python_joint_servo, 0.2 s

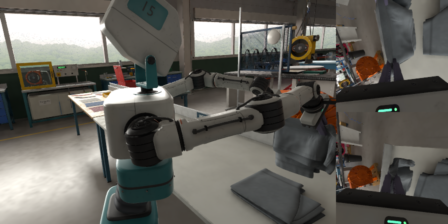R joints 99 4 -97 40 -89 50 -75, 773 -9 1089, 63 28 -73, -66 -30 -69, 8. L joints 107 17 -105 73 65 -78 -6, 698 158 1088, 62 28 -73, -67 -30 -68, 9. Torso joints 389. Base. Camera 45 -732 1417, 12 96 -25, 99 -14 -5
right.servo_j([1.728, 0.069, -1.699, 0.704, -1.561, 0.876, -1.303])
right.gripper.move(0.008)
left.servo_j([1.863, 0.294, -1.840, 1.269, 1.140, -1.358, -0.111])
left.gripper.move(0.009)
torso.move(0.389)
base.move(0.000, 0.000, 0.000)

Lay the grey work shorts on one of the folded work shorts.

right.servo_j([1.684, -0.048, -1.660, 0.471, -1.522, 0.863, -1.446])
right.gripper.move(0.006)
left.servo_j([1.834, 0.283, -1.849, 1.206, 1.110, -1.317, -0.138])
left.gripper.move(0.005)
